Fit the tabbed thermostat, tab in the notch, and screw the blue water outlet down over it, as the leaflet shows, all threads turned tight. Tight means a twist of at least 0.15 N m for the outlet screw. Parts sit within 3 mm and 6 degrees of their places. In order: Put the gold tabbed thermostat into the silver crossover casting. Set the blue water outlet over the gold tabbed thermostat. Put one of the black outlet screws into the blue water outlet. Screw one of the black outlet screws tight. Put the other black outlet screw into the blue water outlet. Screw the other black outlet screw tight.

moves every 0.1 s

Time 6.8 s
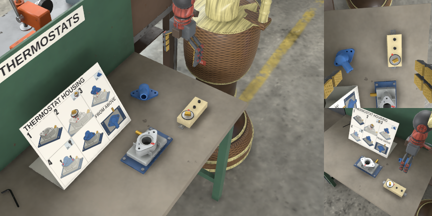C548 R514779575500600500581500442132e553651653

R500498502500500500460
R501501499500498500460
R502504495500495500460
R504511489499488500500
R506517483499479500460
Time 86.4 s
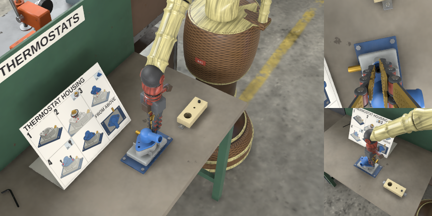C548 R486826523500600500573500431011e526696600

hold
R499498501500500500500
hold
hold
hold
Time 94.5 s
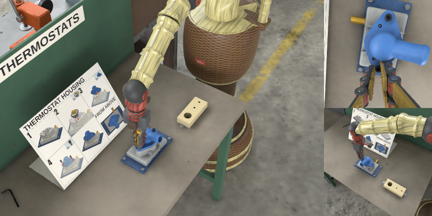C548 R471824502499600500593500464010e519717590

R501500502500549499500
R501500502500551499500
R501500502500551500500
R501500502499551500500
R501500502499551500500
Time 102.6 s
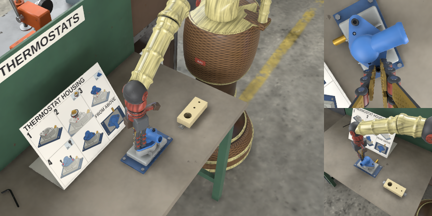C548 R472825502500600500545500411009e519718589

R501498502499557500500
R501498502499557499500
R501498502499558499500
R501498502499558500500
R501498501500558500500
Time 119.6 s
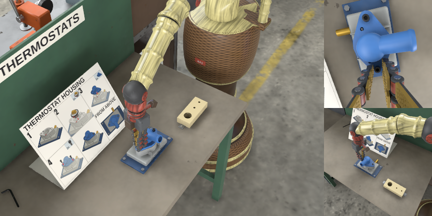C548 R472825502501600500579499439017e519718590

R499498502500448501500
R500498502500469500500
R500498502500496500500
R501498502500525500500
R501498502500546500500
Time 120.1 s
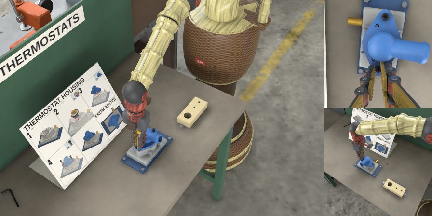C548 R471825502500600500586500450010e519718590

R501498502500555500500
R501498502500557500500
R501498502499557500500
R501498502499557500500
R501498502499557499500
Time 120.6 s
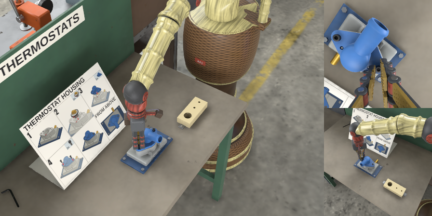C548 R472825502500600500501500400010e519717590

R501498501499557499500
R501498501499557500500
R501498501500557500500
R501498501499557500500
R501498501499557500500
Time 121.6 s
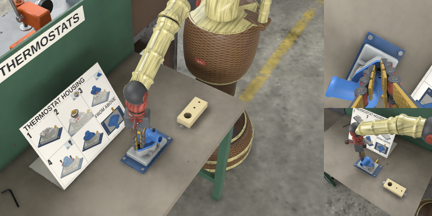C548 R472825502500600500400500507013e519718589

R500499502500490500500
R500499502500472500500
R500498502500454500500
R500497502500445500500
R500498502500443500500
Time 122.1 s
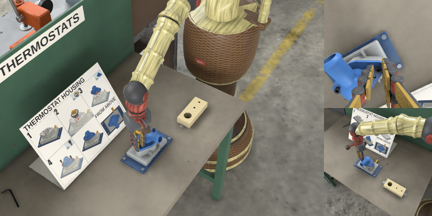C548 R472825502500600500418500442017e519718589

R500498502500443500500
R500498503500443500500
R499498502500443500500
R499498502501443500500
R500498502501443500500
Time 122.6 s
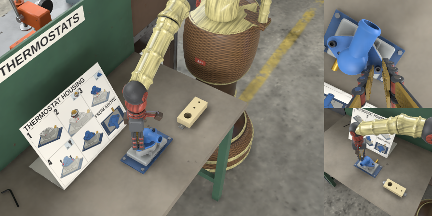C548 R472825502500600500508500400017e519718589

R501498502500443500500
R500498502500443500500
R500498502500443500483
R500498502500443500500
R499498502500447500500
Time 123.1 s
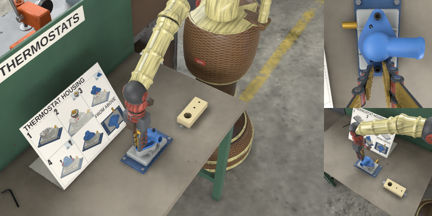C548 R472825502500600500585500447017e519718590

R499498502500466500500
R500498502500487500500
hold
hold
hold
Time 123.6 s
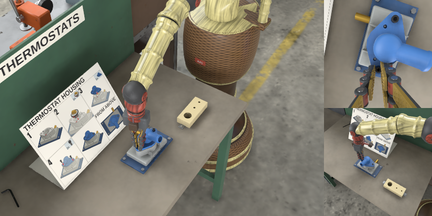C548 R471826502500600500597500474010e519718589

hold
R501498502500523500500
R501498502500546500500
R501498502500557500500
R501498502499558500500
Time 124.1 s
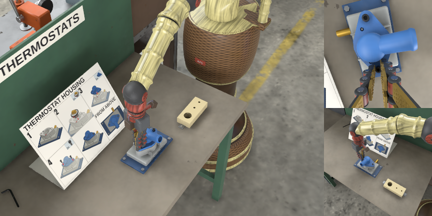C548 R471826502500600500571500429010e519718589

R501498502499558500500
R501498502499557500500
R501498502500557500500
R501498501499558500500
R501498501499558500500
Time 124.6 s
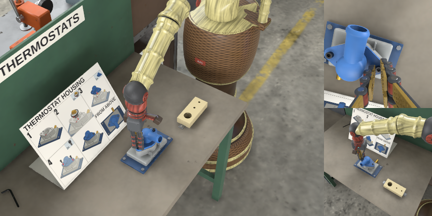C548 R472826502500600500464500407010e519718589

R501498501499558500500
R500498501499558499500
R500498501499557499500
R500498501499557500500
R500498501500554500510
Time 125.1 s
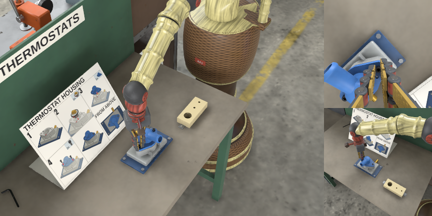C548 R472826502500600500401500483010e519718589

R501498501500535500507
R500498502500514500500
R500498502499500500500
R500499502500490500500
R500498502500472500500
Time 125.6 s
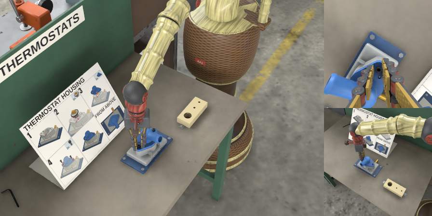C548 R472826502500600500400500494017e519718589

R500498502500454500500
R499497502500445500500
R500498502500444500500
R500498502500444500500
R500498502500443500500
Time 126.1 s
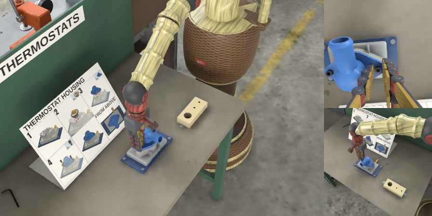C548 R472826502500600500449500414017e519718589

R500498502500443500500
R500498502500443500500
R500498502500444500500
R500498502500444500500
R500498502500443500500
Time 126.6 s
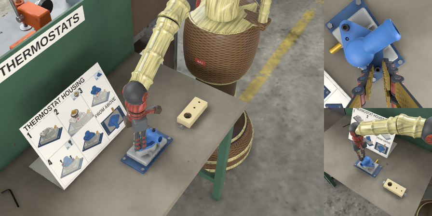C548 R472826502500600500547500412017e519718589

R500498502500443500483
R500498502500443500500
R499498502500448500500
R499498502500469500500
R500498502500496500500
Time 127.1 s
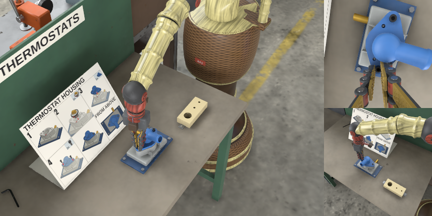C548 R471826502500600500596500471010e519718589

R500498502500525500500
R501498502500546500500
R501498502499555500500
R501498502499557500500
R501498502500557500500
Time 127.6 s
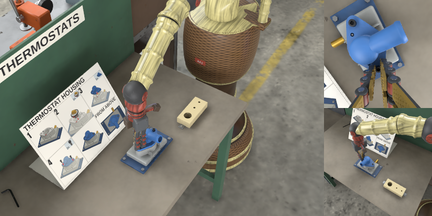C548 R472826502500600500541500409009e519718590

R501498502500557500500
R501498502499557500500
R501498502499557500500
R501498502499557500500
R501498501500557499500
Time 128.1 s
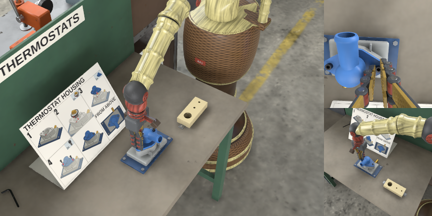C548 R472826502500600500443500418009e519718590

R501498501499557499500
R501499501499557500500
R501499501499557500500
R500499501500553500510
R500499501500535500508
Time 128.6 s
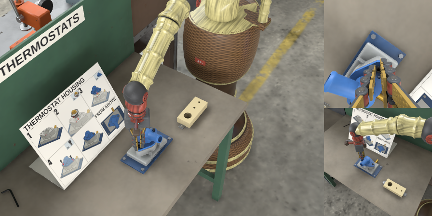C548 R472826502500600500400500502009e519718589

hold
R500498502499499500500
R500498502499490500500
R499499502500472500500
R500499502500454500500
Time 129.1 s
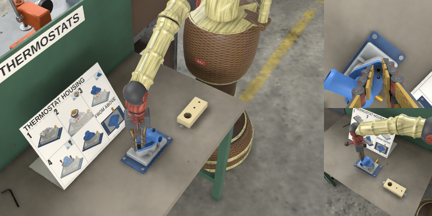C548 R472826502500600500402500480017e519718589

R500498502500445500500
R500497502500443500500
R500498503500443500500
R500498502500443500500
R500498502500443500500
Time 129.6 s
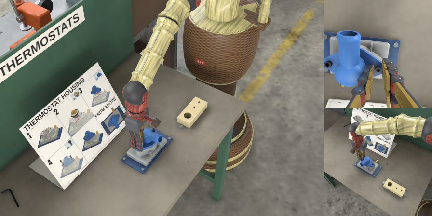C548 R472826502500600500457500410017e519718589

R500498502500443500500
R500498502500443500500
R500498502500443500500
R500498502500443501500
R500498502500443501483
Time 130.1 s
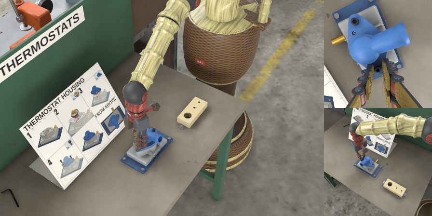C548 R472826502500600500564500423017e519718590

R500498502500443500500
R499498502501447500500
R499498502500466500500
R500498501500487500500
hold
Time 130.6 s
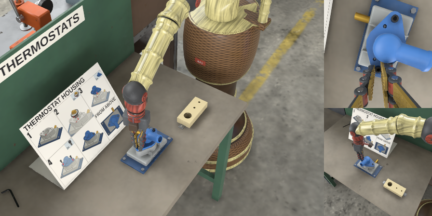C548 R471826502500600500597500474011e519718589

hold
hold
hold
R500498502499523500500
R500498502499545500500
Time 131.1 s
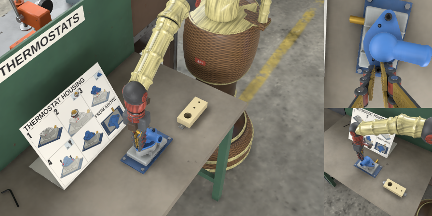C548 R471826502500600500593500463010e519718589

R500498502500556500500
R501498502500557500500
R501498502500557500500
R501498502499557500500
R501498502499557500500
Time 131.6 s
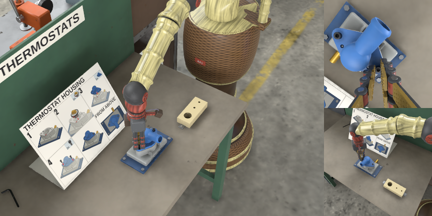C548 R472826502500600500507500400010e519718589

R501498502499557500500
R501498502499557499500
R501498502499553499510
R501498502500535500507
hold
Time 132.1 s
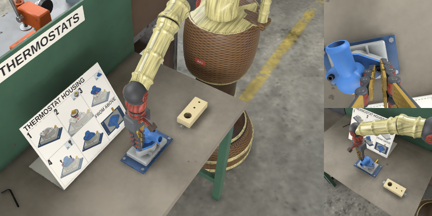C548 R472826502500600500431500427009e519718589

R500498502500499500500
R500498502499490500500
R500498501499473500500
R499499502500455500500
R499498502500446500500
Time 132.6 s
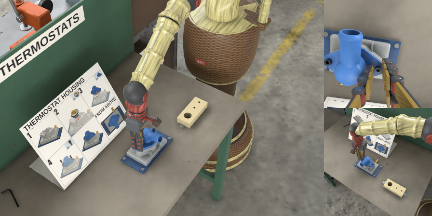C548 R472826502500600500471500404017e519718589

R500498502500445500500
R500497502500445500500
R500498502501444500500
R500498502500444500500
R500499502500444500483
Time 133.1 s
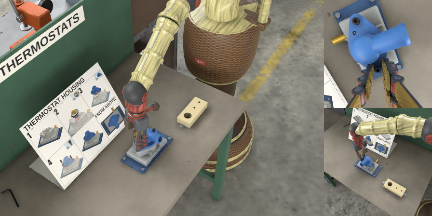C548 R472826502500600500558500418017e519718589

R499498502500445500500
R499498502500448500500
R500498502500467500500
R500498501500487500500
hold
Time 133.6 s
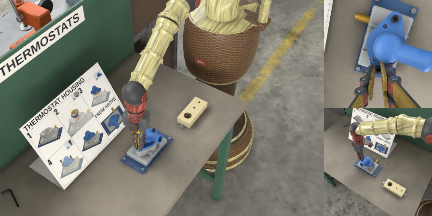C548 R471826502501600500597499475010e519718589

hold
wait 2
R500498502500521500500
R501498502500542500500
R501498502499551500500
R501498502499549500500
